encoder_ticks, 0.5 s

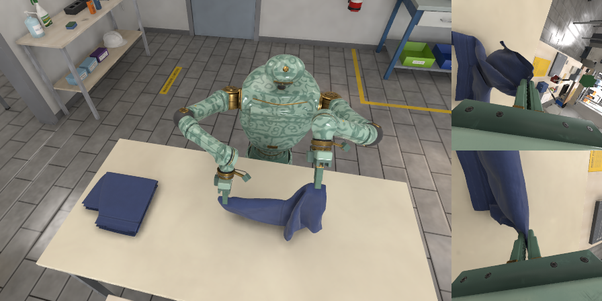R joints 121 39 -99 93 -122 94 -64, 636 -200 151, 35 0 -94, 94 1 35, 6. L joints 120 23 -67 86 108 -125 9, 652 123 344, 65 2 -76, 76 1 65, 3. Torso joints 195. Base. Camera 1198 -98 1106, -65 -11 -75, -13 99 -3
3425,2488,924,3102,658,3116,1322,6,3411,2313,1287,3023,3279,630,2154,3,195,0,0,2048

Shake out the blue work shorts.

3442,2561,916,3106,672,3116,1251,4,3430,2228,1279,2973,3269,620,2193,0,193,0,0,2048
